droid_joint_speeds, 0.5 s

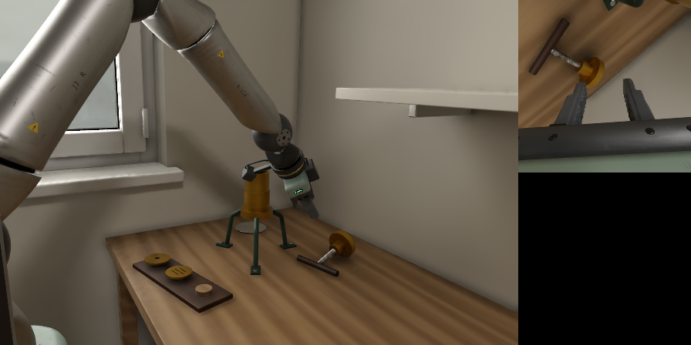R joints 78 30 2 103 12 8 33, 208 -629 141, 20 -60 -78, 81 -35 48, 44. Torso joints 530. Base. Camera -499 -80 411, 84 -49 -22, -50 -86 2

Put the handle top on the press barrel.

[-0.03, 0.23, -0.10, 0.14, -0.52, -0.67, -0.60, 0.60, 0.000, 0.000, 0.000, 0.000]
